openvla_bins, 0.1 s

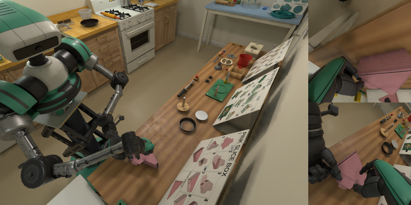R -65 246 697, -10 83 55, 44 -46 77, 12, tips 18 39 125, 15 87 126, 6 44 75, -10 40 66, -22 39 59. L -115 269 746, 79 55 -27, 37 -77 -51, 0, tips 14 -42 123, 17 -51 126, 6 -45 63, -10 -43 56, -22 -42 51. Base. Camera 1658, -2 -69 -72

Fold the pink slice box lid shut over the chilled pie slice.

127 130 132 128 128 128 30 128 128 128 128 128 128 128 128 128 128 128 128 128 128 128 128 128 128 128 128 128 0 128 128 128 128 128 128 128 128 128 128 128 128 128 128 128 128 128 128
